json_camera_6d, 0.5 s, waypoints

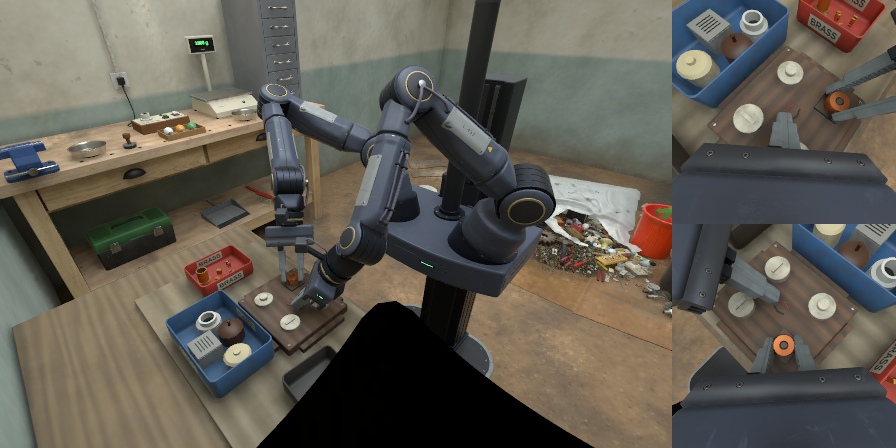R -105 124 805, 5 100 1, -100 5 -3, 28. L -84 174 742, -60 61 52, 17 -53 83, 0. Base. Camera 591, -2 -84 -54
{"right": {"position": [-0.105, 0.124, 0.805], "rotation": [0.032, 0.005, -0.999, -0.998, 0.047, -0.031], "gripper": 0.028}, "left": {"position": [-0.084, 0.174, 0.742], "rotation": [-0.782, -0.585, -0.215, 0.172, -0.535, 0.827], "gripper": 0.000}, "base": [0.000, 0.000, 0.000]}

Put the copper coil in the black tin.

{"right": {"position": [-0.105, 0.116, 0.800], "rotation": [0.033, 0.004, -0.999, -0.998, 0.051, -0.033], "gripper": 0.000}, "left": {"position": [-0.084, 0.180, 0.746], "rotation": [-0.790, -0.577, -0.209, 0.171, -0.534, 0.828], "gripper": 0.000}, "base": [0.000, 0.000, 0.000]}
